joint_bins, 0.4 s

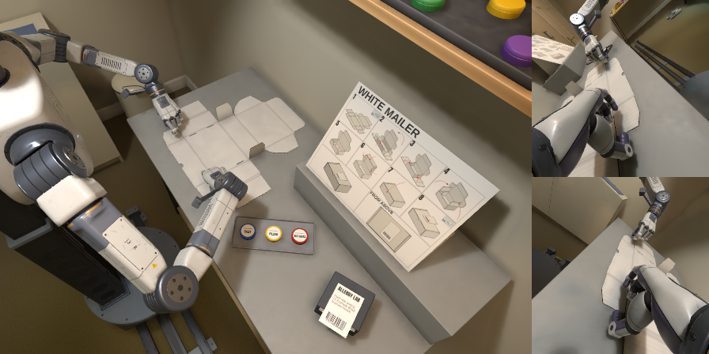R joints 17 51 -40 105 89 -59 -64, 402 -172 13, 1 14 -99, 5 99 15, 30, tips 16 15 107, 16 78 108, 6 43 75, -10 41 66, -22 40 59. L joints 34 56 -63 105 96 -48 -63, 407 158 14, 1 -14 -99, -2 99 -14, 29, tips 16 -16 107, 16 -78 108, 6 -44 74, -10 -40 66, -22 -39 59. Torso joints 745. Base. Camera 192 -782 997, 33 46 -82, 82 -57 0

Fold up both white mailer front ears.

128 124 123 124 125 131 127 82 128 128 128 128 128 128 128 128 128 128 128 128 128 128 128 126 123 126 124 125 130 127 78 128 128 128 128 128 128 128 128 128 128 128 128 128 128 128 128 128 128 128
